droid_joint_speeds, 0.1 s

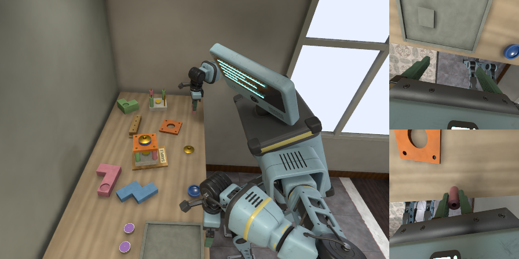R joints 118 88 -80 128 95 -96 33, 367 -410 920, 1 0 -100, 11 -99 0, 23. L joints 14 109 26 133 110 -84 43, 357 351 970, 0 0 -100, -10 -100 0, 110. Torso joints 358. Base. Camera 470 746 1717, -8 -76 -64, -100 4 7

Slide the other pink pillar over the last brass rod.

[0.11, -0.32, 0.19, -0.77, 0.03, -0.33, -0.43, 0.88, 0.00, 0.00, 0.00, 0.00, 0.00, 0.00, 0.00, 0.00, 0.000, 0.000, 0.000, 0.00]
